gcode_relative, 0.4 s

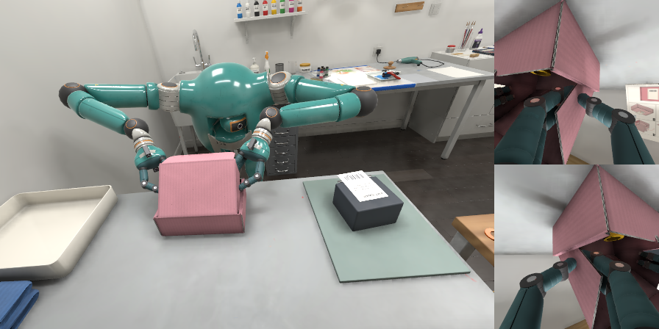R 548 -156 897, 72 46 -51, -52 85 3, 0, tips 0 -8 144, 12 10 147, -12 6 145. L 550 60 897, 73 -46 -51, 52 85 -4, 0, tips 0 10 144, 12 -8 147, -12 -6 144. Base. Camera 1035 121 1293, -83 -5 -56, 0 100 -9

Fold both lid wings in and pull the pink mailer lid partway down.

T1 G91 G1 X-0.4 Y-1.4 Z0.2 A0.1 B0.2 C-0.1 S0.0
T1 M100 (thumb) 0.0 -1.0 1.1
T1 M100 (index) 0.0 0.3 0.4
T1 M100 (middle) 0.0 -0.1 0.9
T2 G91 G1 X-0.6 Y2.3 Z-1.0 A-0.1 B0.6 C-0.1 S0.0
T2 M100 (thumb) 0.0 0.9 -0.1
T2 M100 (index) 0.0 1.2 -0.5
T2 M100 (middle) 0.0 0.5 -1.1
